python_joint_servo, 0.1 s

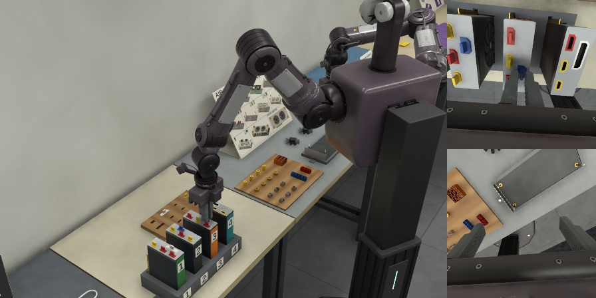R joints 111 36 -115 104 -74 14 156, 475 -158 239, 0 0 -100, 0 -100 0, 110. L joints 11 141 -83 126 -16 16 -61, 112 540 185, 0 0 -100, 47 -88 0, 10. Torso joints 846. Base. Camera -1051 1032 1221, 77 -36 -53, -42 -91 0
right.servo_j([1.946, 0.628, -2.009, 1.809, -1.295, 0.242, 2.720])
right.gripper.move(0.110)
left.servo_j([0.201, 2.470, -1.453, 2.207, -0.285, 0.276, -1.061])
left.gripper.move(0.010)
torso.move(0.846)
base.move(0.000, 0.000, 0.000)

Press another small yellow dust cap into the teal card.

right.servo_j([1.944, 0.627, -2.010, 1.807, -1.294, 0.243, 2.718])
left.servo_j([0.206, 2.508, -1.369, 2.230, -0.341, 0.309, -0.951])
